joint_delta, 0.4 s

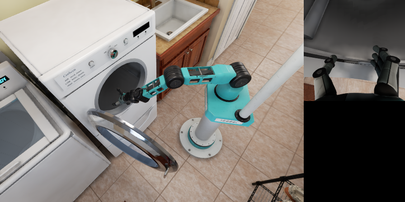R joints -18 76 58 25 3 123, 784 114 802, 71 -21 -67, -39 -91 -13, 82, tips 0 -49 122, 19 48 123, 0 48 123, -19 46 124. Camera 384 700 1785, 12 -53 -84, -98 -17 -4

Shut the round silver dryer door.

R463357720466437448501t500500500i500500500m500500500r500501499
